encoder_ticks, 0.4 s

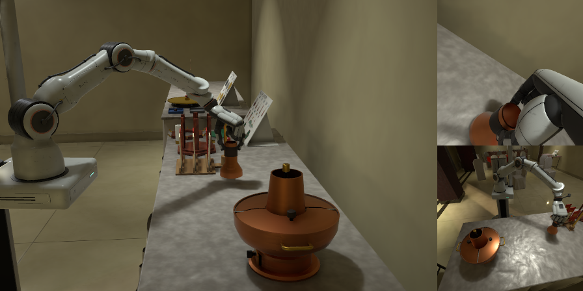R joints -49 56 62 -56 51 63, 654 555 170, 2 1 -100, 100 0 2, 31, tips 21 30 176, 20 100 178, 9 64 88, -14 61 80, -31 59 72. Torso joints 586. Base. Camera 694 -1281 688, -5 96 -27, 100 5 -1
1486,2680,2750,1413,2627,2762,31,21,30,176,20,100,178,9,64,88,-14,61,80,-31,59,72,586,0,0,2048

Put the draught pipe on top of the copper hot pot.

1557,2529,2930,1435,2556,2738,16,23,58,170,25,72,170,9,64,88,-14,61,79,-30,59,73,586,0,0,2048
